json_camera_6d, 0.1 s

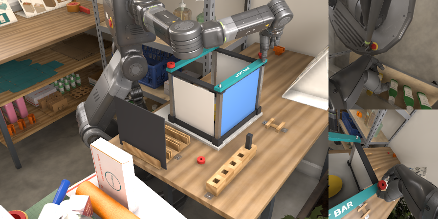R 363 -198 1269, 4 83 56, 15 -56 82, 20, tips 15 23 124, 15 71 126, 6 43 74, -10 40 65, -22 40 58. L -159 31 2193, -7 16 98, -33 -93 13, 27, tips 15 -17 124, 15 -76 126, 7 -44 74, -10 -40 66, -21 -39 59. Base. Camera 1629, -5 -83 -56
{"right": {"position": [0.363, -0.198, 1.269], "rotation": [-0.988, -0.053, 0.146, 0.151, -0.558, 0.816], "gripper": 0.020, "thumb": [0.015, 0.023, 0.124], "index": [0.015, 0.071, 0.126], "middle": [0.006, 0.043, 0.074], "ring": [-0.010, 0.040, 0.065], "little": [-0.022, 0.040, 0.058]}, "left": {"position": [-0.159, 0.031, 2.193], "rotation": [-0.940, 0.319, -0.119, -0.333, -0.934, 0.127], "gripper": 0.027, "thumb": [0.015, -0.017, 0.124], "index": [0.015, -0.076, 0.126], "middle": [0.007, -0.044, 0.074], "ring": [-0.010, -0.040, 0.066], "little": [-0.021, -0.039, 0.059]}, "base": [0.000, 0.000, 0.000]}

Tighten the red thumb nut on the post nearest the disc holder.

{"right": {"position": [0.364, -0.198, 1.269], "rotation": [-0.971, 0.161, -0.175, -0.235, -0.538, 0.809], "gripper": 0.014, "thumb": [0.015, 0.028, 0.123], "index": [0.015, 0.066, 0.124], "middle": [0.006, 0.044, 0.074], "ring": [-0.010, 0.040, 0.066], "little": [-0.021, 0.039, 0.059]}, "left": {"position": [-0.159, 0.031, 2.192], "rotation": [-0.940, 0.319, -0.119, -0.333, -0.934, 0.127], "gripper": 0.027, "thumb": [0.015, -0.017, 0.124], "index": [0.015, -0.075, 0.126], "middle": [0.007, -0.044, 0.074], "ring": [-0.010, -0.040, 0.065], "little": [-0.021, -0.039, 0.059]}, "base": [0.000, 0.000, 0.000]}
